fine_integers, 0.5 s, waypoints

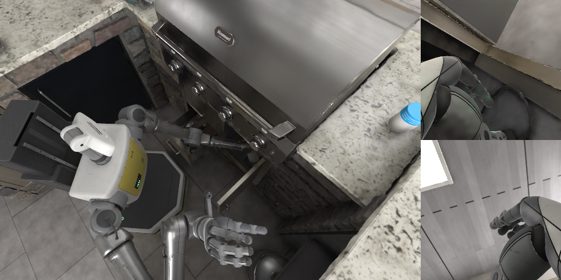R 594 -244 922, 91 -3 42, -41 -30 86, 104, tips 9 -10 133, 25 112 135, 7 113 135, -11 113 131. L 729 254 6, 14 22 -96, -39 91 15, 23, tips 14 -24 134, 16 -81 135, 7 -47 80, -11 -44 71. Camera 523 -249 1395, -6 42 -90, 100 6 -4
59404,-24385,92232,10667,7477,16240,10370,876,-1000,13306,2488,11227,13491,651,11269,13534,-1137,11310,13134,72929,25372,565,-5750,28855,2812,2348,1416,-2393,13442,1615,-8057,13547,670,-4664,7952,-1108,-4378,7106

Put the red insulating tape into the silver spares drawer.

59250,-24413,92305,10662,7468,16247,10370,877,-993,13308,2491,11221,13493,655,11266,13535,-1140,11305,13136,75191,24613,2941,-8081,28725,2060,2571,1413,-2224,13393,1602,-8047,13547,668,-4676,7975,-1111,-4395,7087
